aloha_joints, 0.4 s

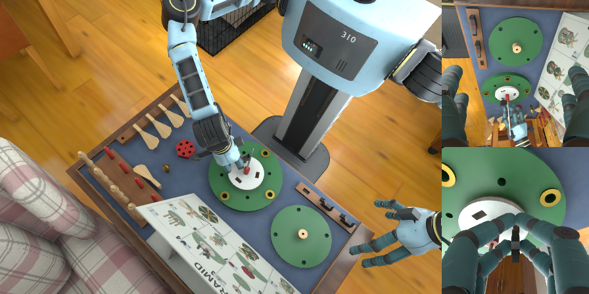R joints 95 21 -109 86 -65 72 -1, 436 -23 87, -26 16 -95, -52 -85 0, 0, tips 19 -6 130, 19 7 131, -19 11 132, -19 -11 132. L joints 118 89 -102 112 -69 89 28, 414 346 252, 14 -33 -93, 99 6 12, 112, tips 19 66 131, 19 -66 131, -19 -66 131, -19 66 131. Torso joints 681. Base. Camera 727 169 884, -34 -28 -90, -68 73 3
[2.056, 1.556, -1.778, 1.959, -1.212, 1.555, 0.490, 1.00, 0.019, 0.066, 0.131, 0.019, -0.066, 0.131, -0.019, -0.066, 0.131, -0.019, 0.066, 0.131, 1.655, 0.363, -1.902, 1.500, -1.143, 1.264, -0.011, 0.00, 0.019, -0.006, 0.130, 0.019, 0.007, 0.131, -0.019, 0.011, 0.132, -0.019, -0.011, 0.132, 0.681, 0.000, 0.000, 0.000]

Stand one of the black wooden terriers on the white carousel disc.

[2.056, 1.555, -1.778, 1.959, -1.212, 1.554, 0.491, 1.00, 0.019, 0.066, 0.131, 0.019, -0.066, 0.131, -0.019, -0.066, 0.131, -0.019, 0.066, 0.131, 1.668, 0.357, -1.922, 1.534, -1.186, 1.238, 0.033, 0.00, 0.019, -0.005, 0.130, 0.019, 0.004, 0.129, -0.019, 0.004, 0.129, -0.019, -0.004, 0.129, 0.681, 0.000, 0.000, 0.000]
